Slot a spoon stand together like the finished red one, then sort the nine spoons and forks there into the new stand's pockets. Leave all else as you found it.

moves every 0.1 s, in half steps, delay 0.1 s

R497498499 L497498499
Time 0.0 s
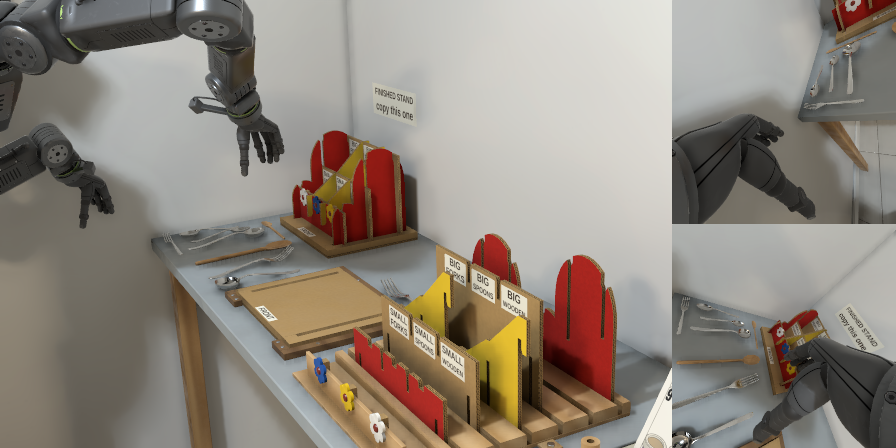C518 R457602670500600500532500595080t513490603i518589604m503590605r489590602l476588586e454520583 L368633702499600500468500405081t513510603i518411604m503410605r489410602l476412586e295606644

Lm500501500
Li498500500m500516499r500509501l500502501
Li497500500m500537488r500536496l502520506
Li496500500m501548468r502554473l505545497
Li497500500m502537463r502546457l506552474
Li498500500m502518472r502523461l504535460
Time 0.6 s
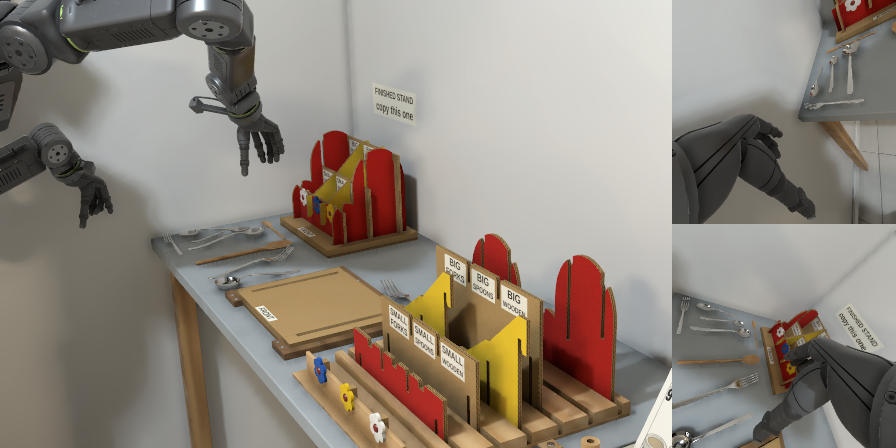C518 R457602670500600500532500595080t513490603i518589604m503590605r489590602l476588586e454520583 L368633702499600500468499405065t513510603i514411604m504454586r490456590l479444590e295606644

hold
Lm500502494r500500493l500501486
Lm500500496r500500496l501500496
L497500499501502497500r500499497
L499504496507506489500m500499498e470504510
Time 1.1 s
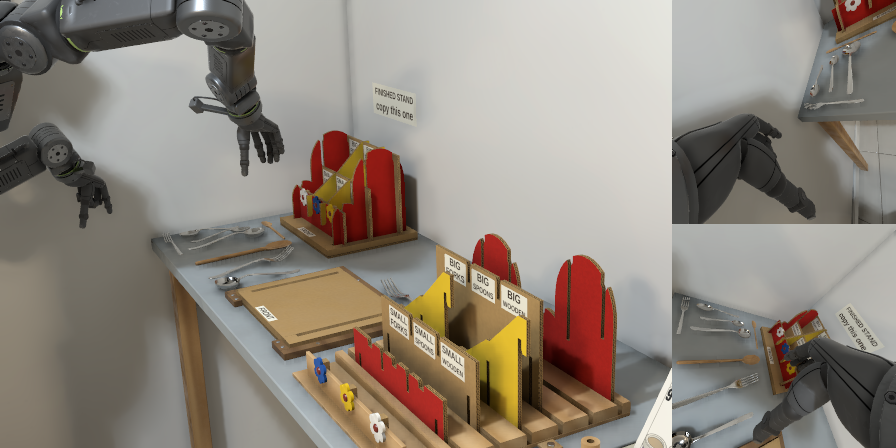C518 R457602670500600500532500595080t513490603i518589604m503590605r489590602l476588586e454520583 L368633702499600500468500405061t513511603i513411604m505464564r491467557l482468552e295606644

L497508486509512478500l500500499e434506522
L496512474510518467500r500500499e404504534
L492512463505520465500e400500534
L490510465499516473500l500499499e424496525
hold
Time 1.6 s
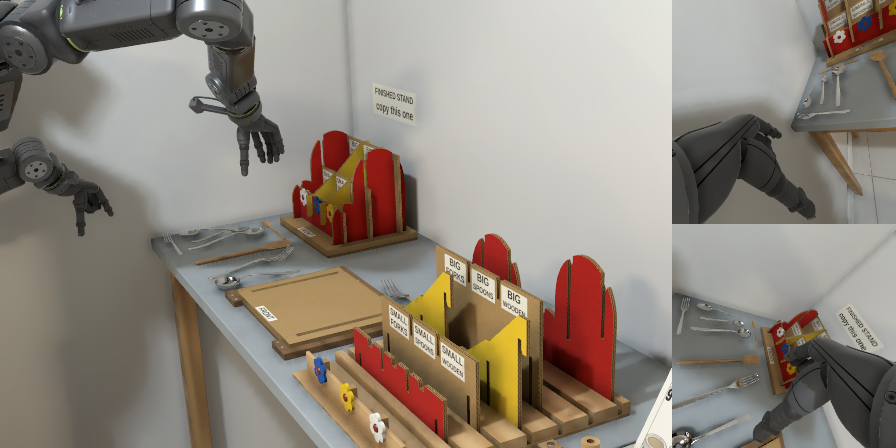C518 R457602670500600500532500595080t513490603i518589604m503590605r489590602l476588586e454520583 L368635698518598505459512409061t513511603i513411604m505463562r491467556l482468550e281607649

L497502491498504494500
hold
hold
hold
hold
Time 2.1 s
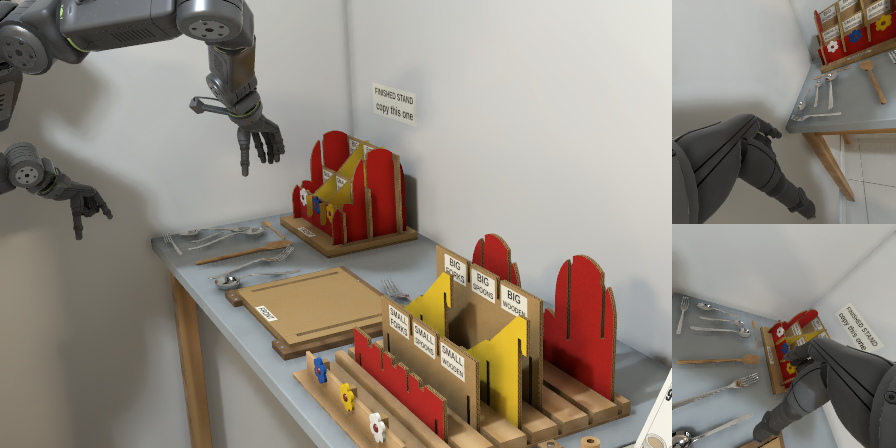C518 R457602670500600500532500595080t513490603i518589604m503590605r489590602l476588586e454520583 L368636696522598504457513411061t513511603i513411604m505463562r491467556l482467550e276606650

hold
L496498499
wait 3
L497498499 B500499499
B500496494
B500491485
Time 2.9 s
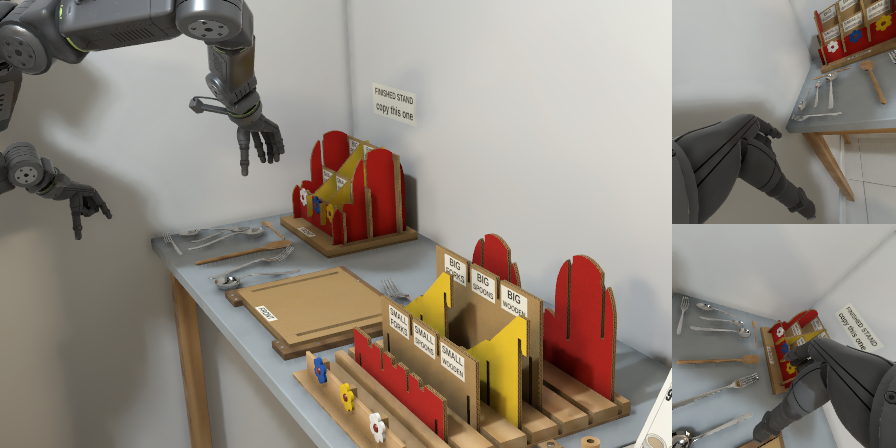C518 R457602669500600500533500595080t513490603i518589604m503590605r489590602l476588586e454520583 L368636696522598503457513411061t513511603i513411604m505463562r491467556l482467550e276606650

B500484475
B500477465
B500471456
B499466448
B498461441
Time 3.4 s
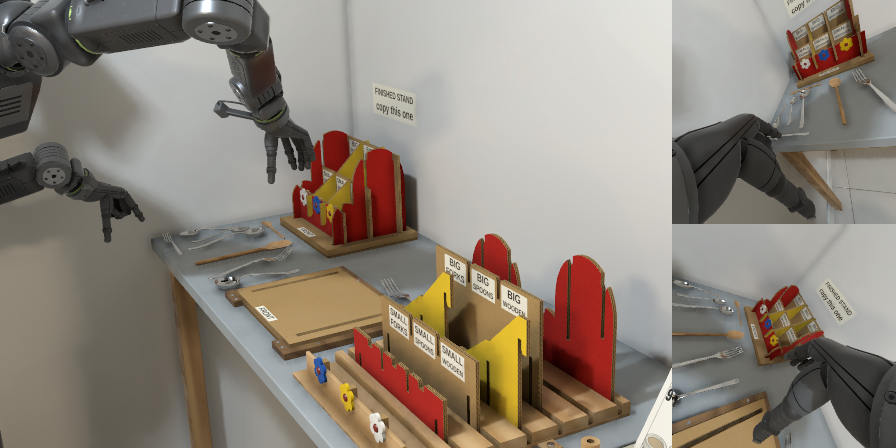C518 R474602649500600500544500590080t513490603i518589604m503590605r489590602l476588586e460520566 L389635686522598501446513417061t513511603i513411604m505463562r491467556l482467550e290606652

B498457434
B498454428
B498451424
B497449422
B497449421
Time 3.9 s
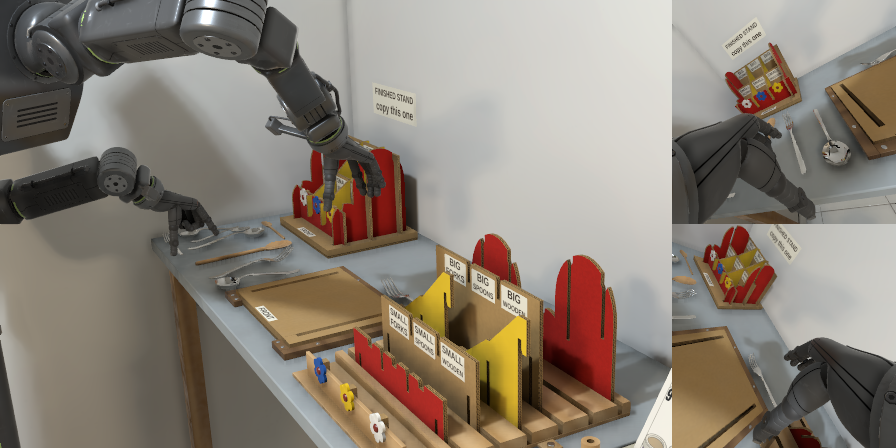C518 R502602598500600500566500575080t513490603i518589604m503590605r489590602l476588586e467519524 L430636657521598495426513434061t513511603i513411604m505463562r491467556l482467550e323606650

B497449420
B497449420
B497450423
B498452427
B498456432
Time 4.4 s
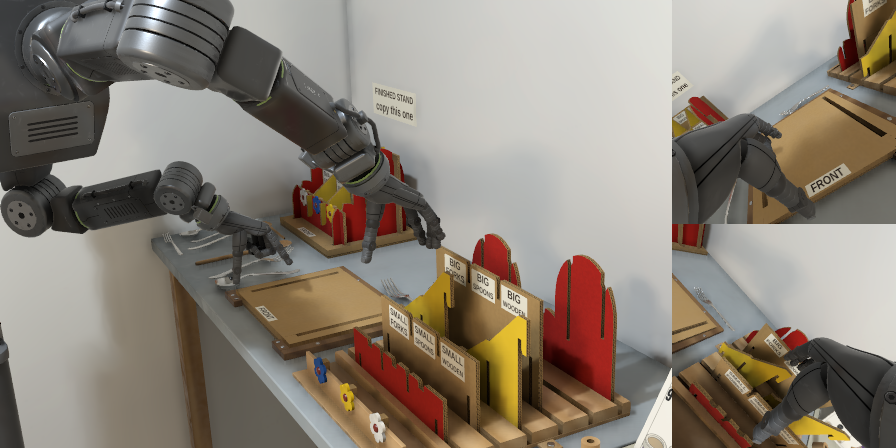C518 R516602534500600500585500552080t513490603i518589604m503590605r489590602l476588586e460519474 L464635612519598489410513458061t513511603i513411604m505463562r491467556l482467550e361606636

B499460438
B499464445
B499469453
B499475461
B500482470
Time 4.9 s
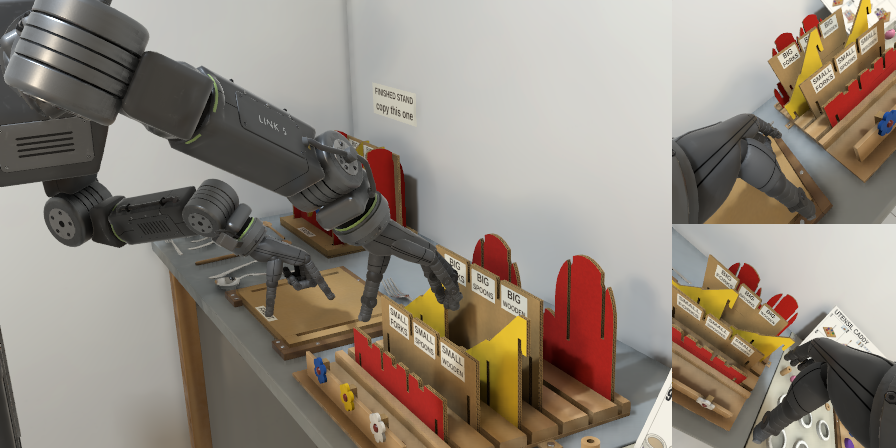C518 R515602488500600500594500533080t513490603i518589604m503590605r489590602l476588586e446520439 L480635574516598485403513478061t513511603i513411604m505463562r491467556l482467550e385606620

B500488480
B500494491
hold
hold
hold
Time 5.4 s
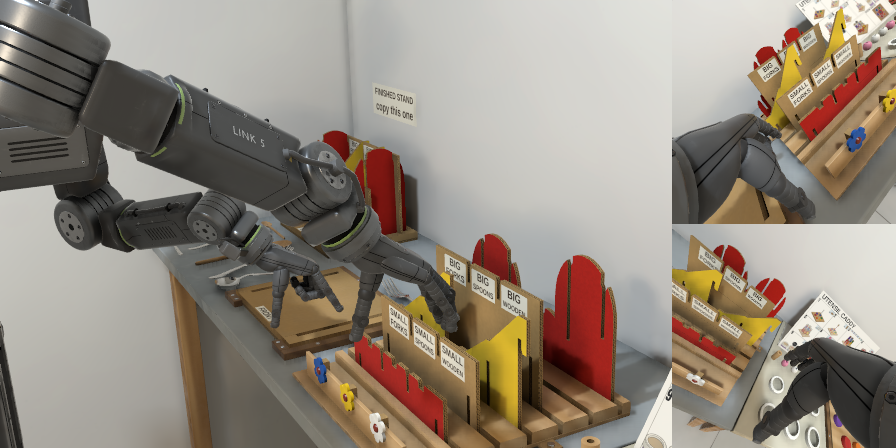C518 R513602478500600500596500529080t513490603i518589604m503590605r489590602l476588586e441520429 L482635566515598484402513483061t513511603i513411604m505463562r491467556l482467550e391606614

hold
hold
hold
hold
hold
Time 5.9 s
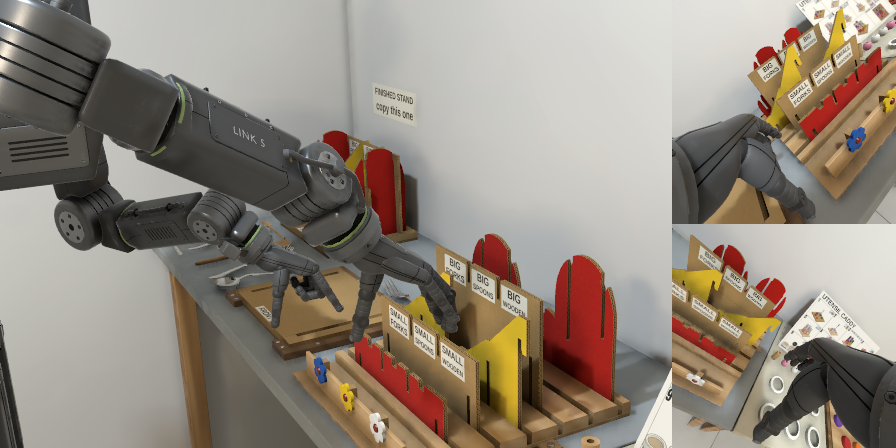C518 R513602477500600500596500529080t513490603i518589604m503590605r489590602l476588586e441520429 L482635566515598484402513483061t513511603i513411604m505463562r491467556l482467550e392606614

L518502528498504501500t500496501i500504501
L539508554496510501500t500492501i500509500
L562512583496514501500t500489497i500510497
L572512600495514504500t500487491i500512489
L577508611496512506500t500488487i500511487
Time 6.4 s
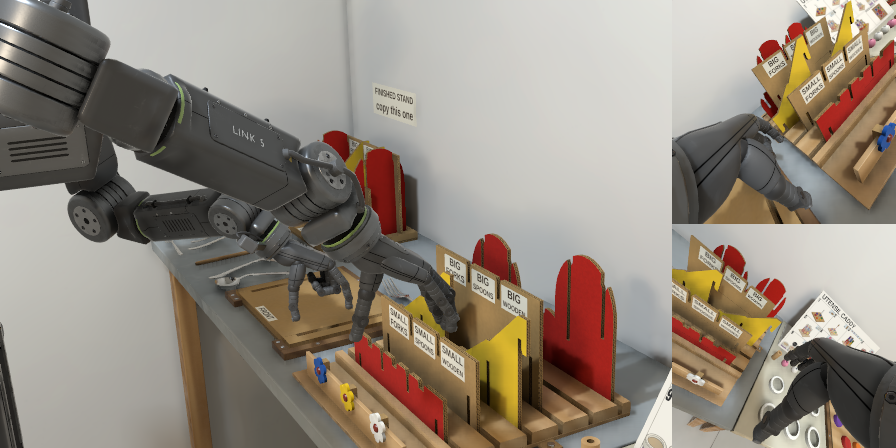C518 R513602477500600500596500529080t513490603i518589604m503590605r489590602l476588586e441520429 L490637575513597482401511489046t513501603i513422603m505463562r491467556l482467550e396605620

L576504614496508508500t500490489i500510490
L572498615499504509500t500489493i500510495
L571494616502498512500t501490497i501510499
L568492614506488519500t501490499i501512500
L568492608510480524500t501490500i501510500
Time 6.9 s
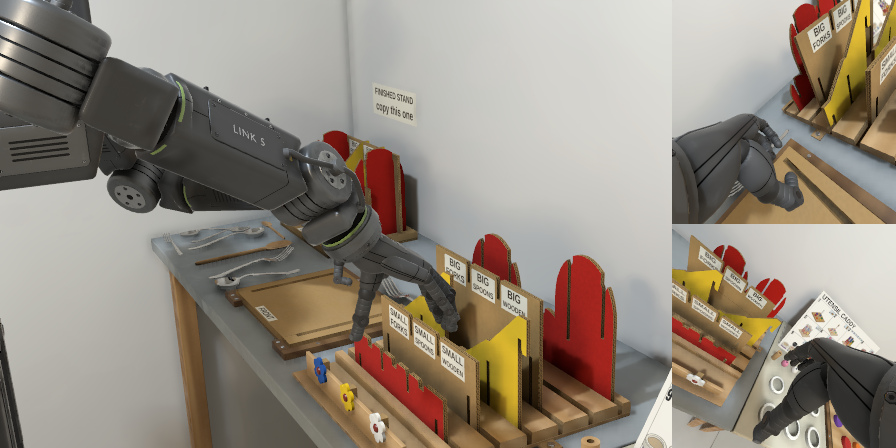C518 R513602478500600500596500529080t513490603i518589604m503590605r489590602l476588586e441520429 L506638601505598480400503492021t514484590i514439591m505463562r491467556l482467550e409597635

L564496590511472528500i501505500
L560500573513468527500i500503500
L555506556515464527500t500501500i500502500
L548516543517466524500t500500498i501508497m500500499r500500499l500500499
L535538528513472519500t500501500i500501500m500501500r500499500l500500501
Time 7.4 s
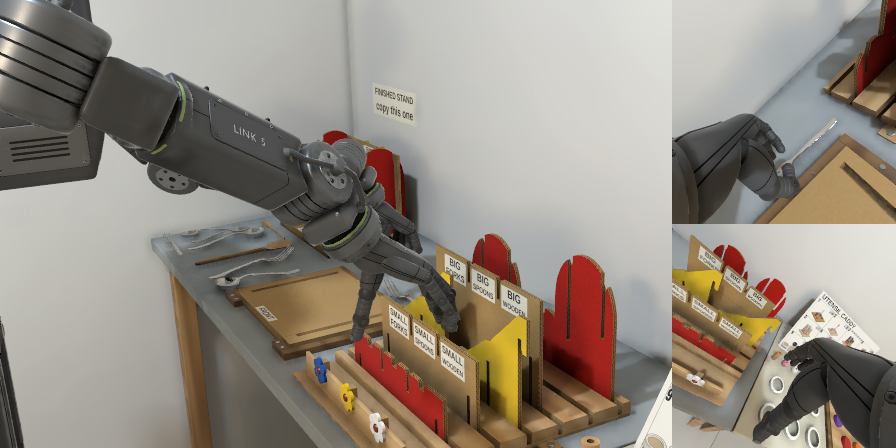C518 R513602478500600500596500529080t513490603i518589604m503590605r489590602l476588586e441519429 L520638619488598487406484470009t514476591i515447592m505463562r491467556l482467550e427589634

L522556516510480511500t500498499i500502499m500501500l500501500
L509546508506488506500t501492498i501505498m500500498r500500498l500500499
R496498501 Lt500499500i500499500m500499500r500501500l501500500
L498506501t500500501i499497501
Li499495502m500500502r500500501l500500501
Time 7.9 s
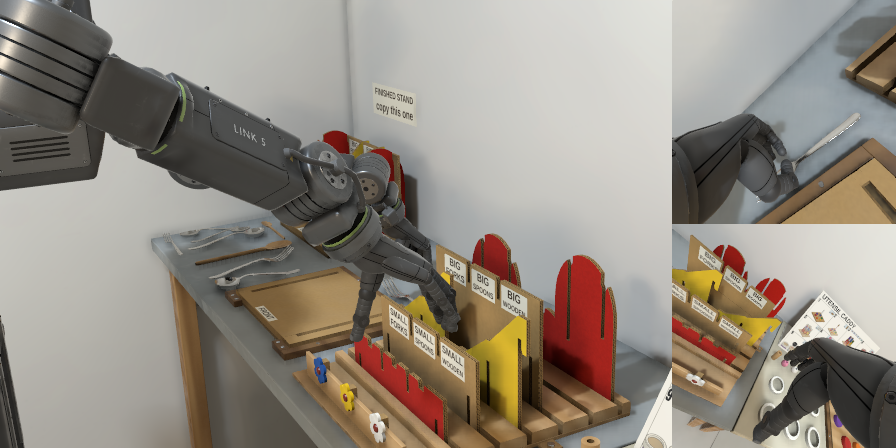C518 R513602477500600500596500529080t513490603i518589604m503590605r489590602l476588586e441519429 L524646622481598491412479458003t515472589i516451590m505463561r492467555l482467549e437585627

Lt500501501
hold
hold
L500514500
L501526497
L501536497
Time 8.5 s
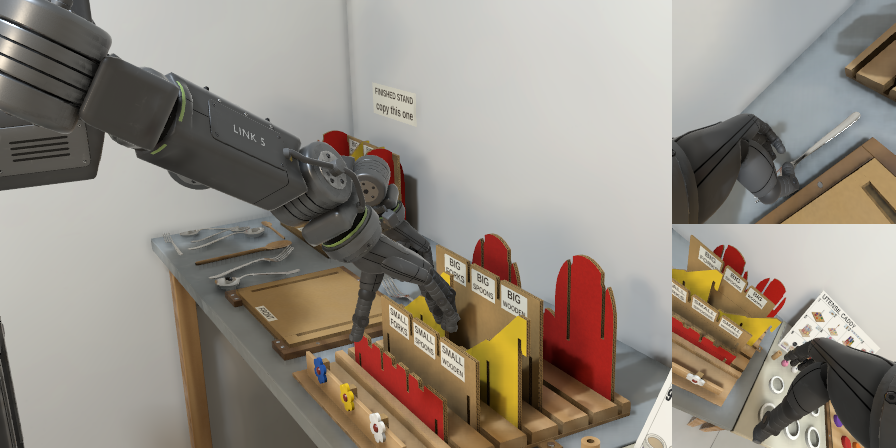C518 R513602477500600500596500529080t513490603i518589604m503590605r489590602l476588586e441519429 L524648622481598491412479458006t514474591i515447591m505464563r492466555l482467550e437585626

L499536498
L498536501
L498530501
L498520501
hold
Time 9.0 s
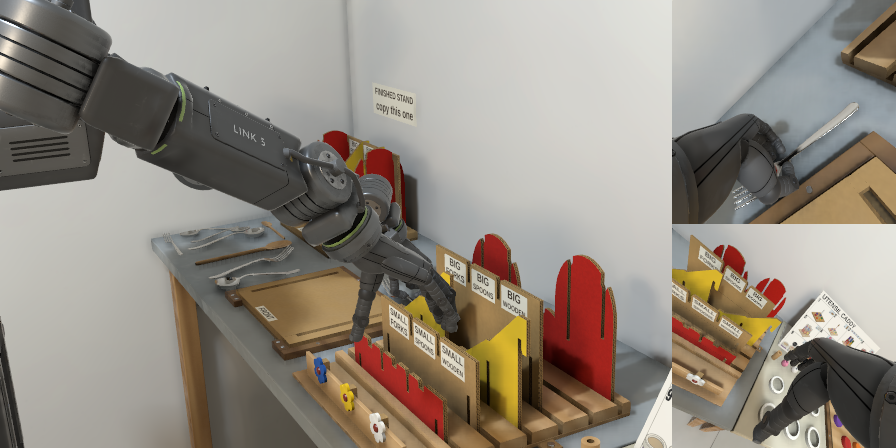C518 R513602477500600500596500529080t513490603i518589604m503590605r489590602l476588586e441519429 L524656621481598491412479458006t514474591i515447591m505464563r492466555l482467550e440585622

hold
L498498501500498500500t500496500i500502500
Lt500494500i500505500
hold
Li501505500
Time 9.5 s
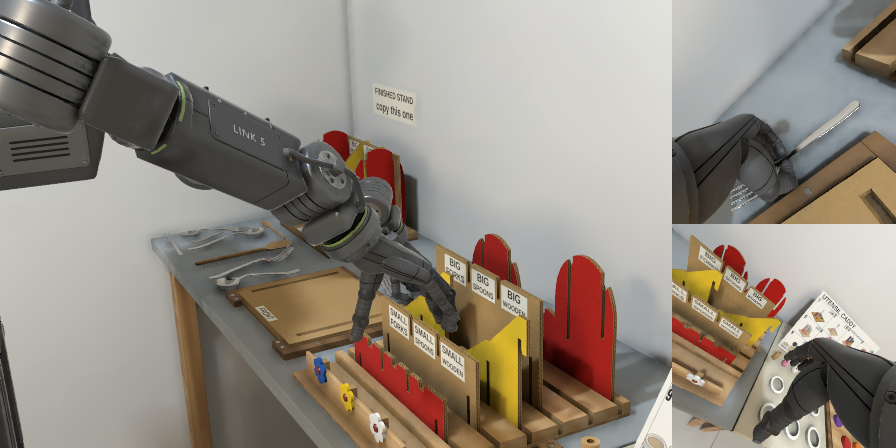C518 R513602477500600500596500529080t513490603i518589604m503590605r489590602l476588586e441519429 L524657621481598491412479457001t514470591i515450592m505464563r492466555l482467550e440584621

Lt500498500i501505500
Lt500502499i500501499
Lt500499498i500503498m500500499r500500499l501500499
Lt501495496i501505496m500500497r500500497l501500498
Lt501493496
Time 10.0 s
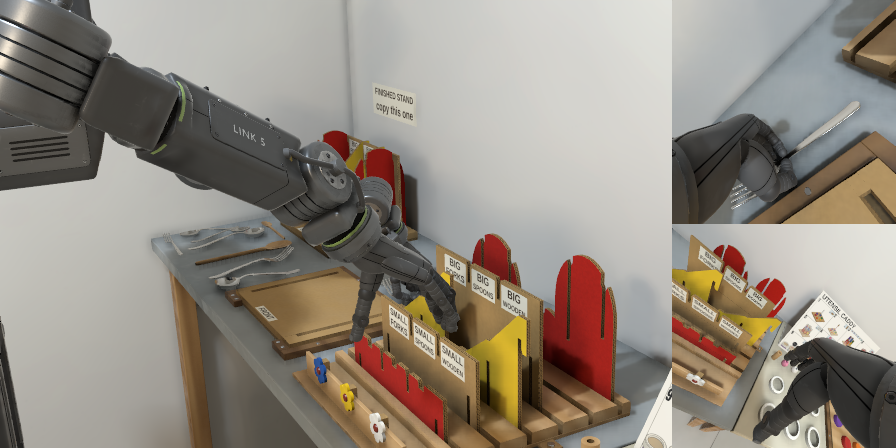C518 R513602477500600500596500529080t513490603i518589604m503590605r489590602l476588586e441519429 L524657621481598491412479457000t514470590i515453591m505464562r492466555l482467550e440584621

Lt501493497i501506497m500500497l501500498
Lt501495499i501504499m500500497r500500498l501500498
Lt501495498i501505498r500500498
Lt501494498i501506498m500500497r500500498l500500498
Lt501493497r500500498l500500498
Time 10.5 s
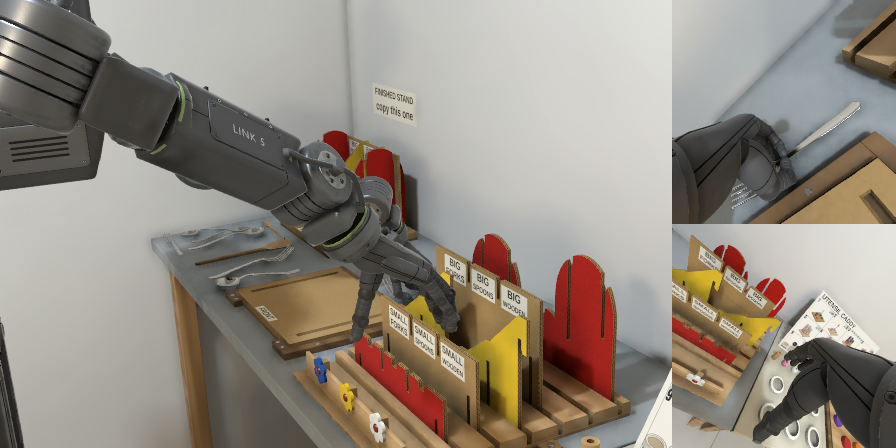C518 R513602477500600500596500529080t513490603i518589604m503590605r489590602l476588586e441519429 L524656621481598491412479457000t515468589i516454591m505464558r492467551l483467547e440584621

L496498501
L496484501m500500498r500500498l500500498
L496470501
L498458501e491498524
L496460501m500499498r500499499l500499499e492498522
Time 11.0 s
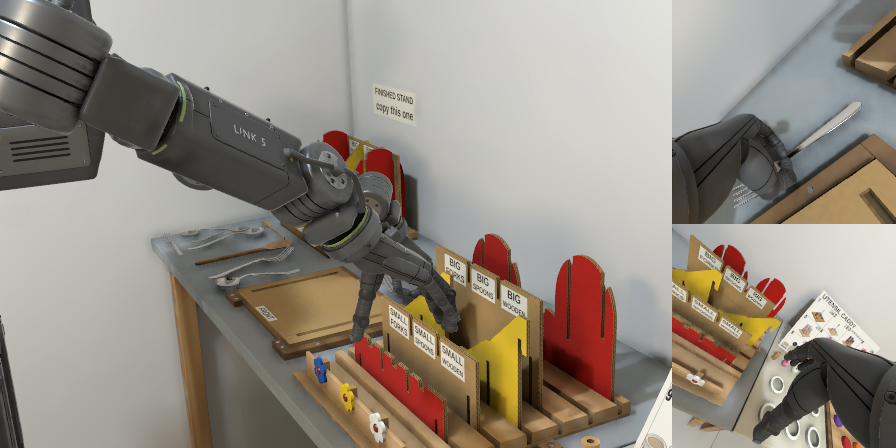C518 R513602477500600500596500529080t513490603i518589604m503590605r489590602l476588586e441519429 L524654621481598491412479457000t515468590i516455591m505463555r492467549l482467544e439585623

L496472501
hold
hold
Lr500499499l500499499
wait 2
L498498501
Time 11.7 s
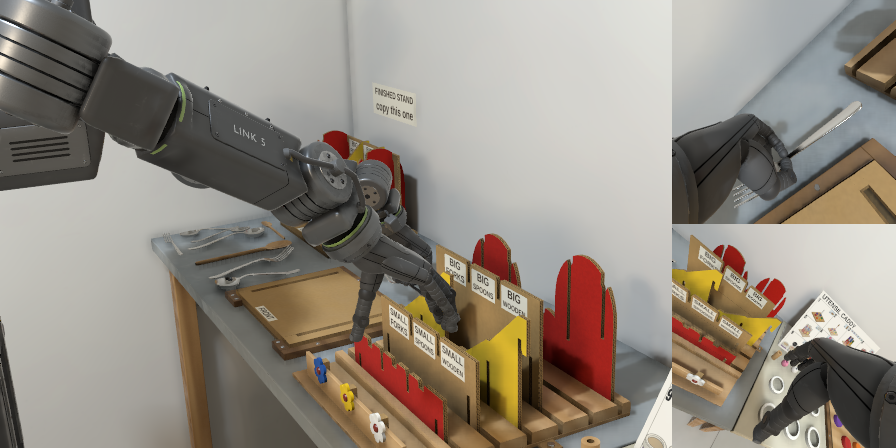C518 R513602477500600500596500529080t513490603i518589604m503590605r489590602l476588586e441519429 L524649621481598491412479457000t515468590i516455591m505462553r492465547l482465542e438585626

Lr499499500
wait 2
L470488512
L439478525
L405472538
L387472546
L377480550500502500500
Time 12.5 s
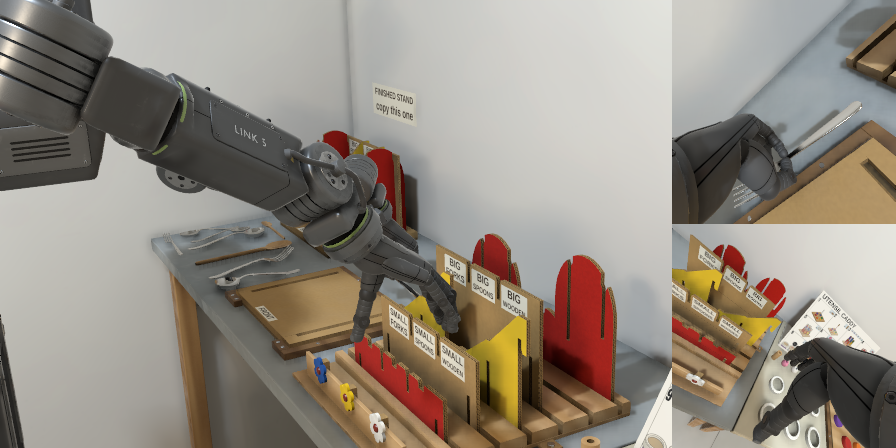C518 R513602477500600500596500529080t513490603i518589604m503590605r489590602l476588586e440519429 L516646625481598491412479457000t515468590i516455591m505462553r491464547l482465542e429589633

L374490551
L373496549
L374498551e384486569
L374500551499502503500
L374500551
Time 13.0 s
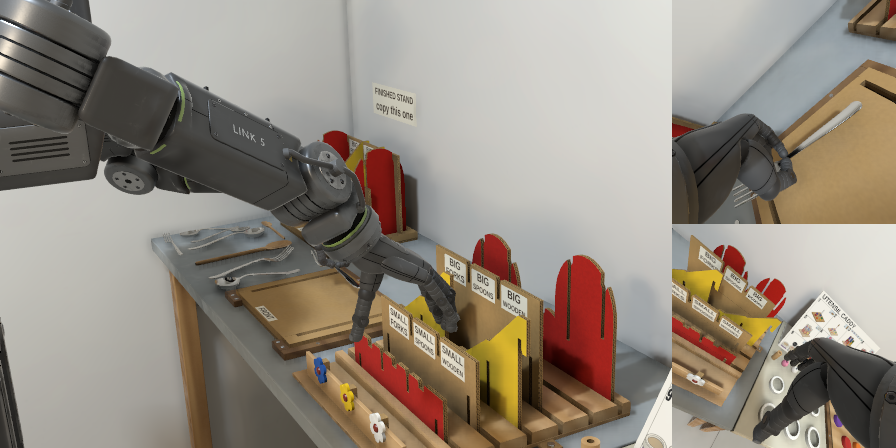C518 R513602477500600500596500529080t513490603i518589604m503590605r489590602l476588586e441519429 L489644635482598492412480458000t515468590i516455591m505462553r491464547l482465542e402591648

L372500552
L374500551
L374500551
L374498551
L374498551500502500500
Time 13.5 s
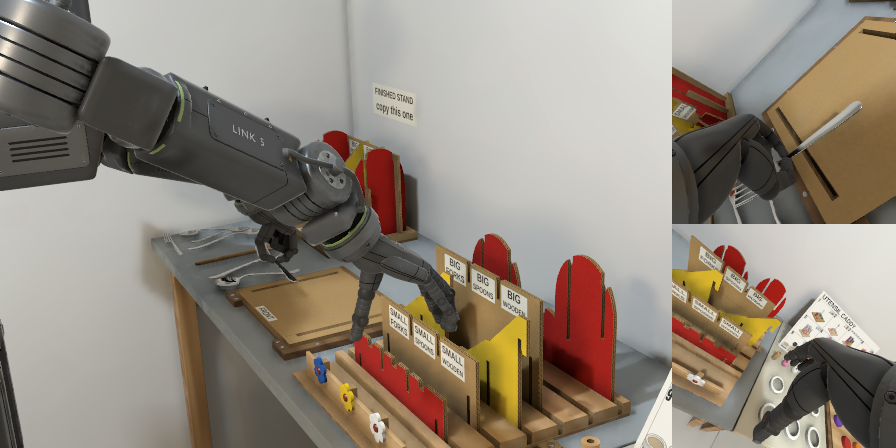C518 R512602478500600500596500529080t513490603i518589604m503590605r489590602l476588586e441520429 L462644646482598491411480458000t515468590i516455591m505462553r491464547l482465542e377580661

L375500548
L382506546
L391514541
L413524531499502503500e484428520
L436530524e491462510
